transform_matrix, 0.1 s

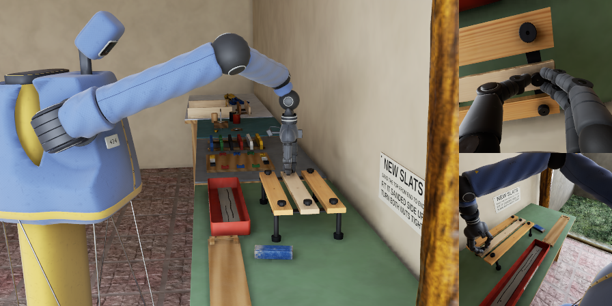R 713 290 138, -1 1 -100, -1 100 1, 15, tips 0 -18 176, 15 18 178, -15 20 178. Base. Camera 926 -1608 650, -22 95 -23, 97 22 -3
matrix: -1.000 -0.015 -0.006 0.713 -0.015 1.000 0.010 0.290 0.006 0.010 -1.000 0.138; gripper: 0.015; thumb: 0.000 -0.018 0.176; index: 0.015 0.018 0.178; middle: -0.015 0.020 0.178
base: 0.000 0.000 0.000

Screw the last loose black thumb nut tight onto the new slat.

matrix: -0.968 0.251 -0.004 0.711 0.251 0.968 0.006 0.290 0.005 0.005 -1.000 0.139; gripper: 0.000; thumb: 0.000 0.008 0.163; index: 0.015 -0.001 0.170; middle: -0.015 -0.003 0.168
